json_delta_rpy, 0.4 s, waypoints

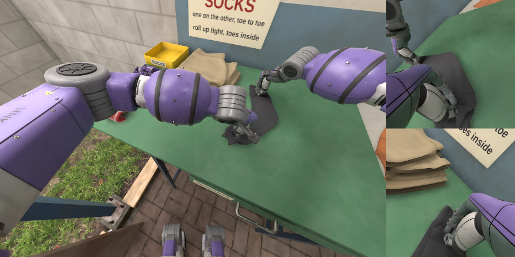R 658 -310 838, 0 0 -100, 100 -7 0, 0, tips 16 42 122, 21 57 125, 4 56 124, -12 53 122. L 432 -170 838, 0 0 -100, -63 78 0, 1, tips 15 -41 123, 21 -57 125, 4 -57 124, -12 -57 121. Base. Head 0 55. Camera 176 0 1236, 57 0 -82, 0 -100 0

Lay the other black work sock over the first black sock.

{"right": {"position": {"x": 6.8, "y": -0.8, "z": -1.2}, "grip": 0.24, "thumb": {"thumb_x": -1.2, "thumb_y": -16.5, "thumb_z": 2.8}, "index": {"index_x": 0.0, "index_y": 10.1, "index_z": 0.7}, "middle": {"middle_x": 0.0, "middle_y": 11.1, "middle_z": 2.3}, "ring": {"ring_x": 0.0, "ring_y": 13.0, "ring_z": -0.1}}, "left": {"position": {"x": -3.2, "y": 3.9, "z": -0.1}, "grip": 0.24, "thumb": {"thumb_x": -0.6, "thumb_y": 13.3, "thumb_z": 1.3}, "index": {"index_x": 0.3, "index_y": -10.6, "index_z": 0.4}, "middle": {"middle_x": 1.0, "middle_y": -11.4, "middle_z": 1.4}, "ring": {"ring_x": 0.0, "ring_y": -8.5, "ring_z": 0.0}}, "base": {"forward": -0.2, "left": 0.0, "turn_left": 0.0}}
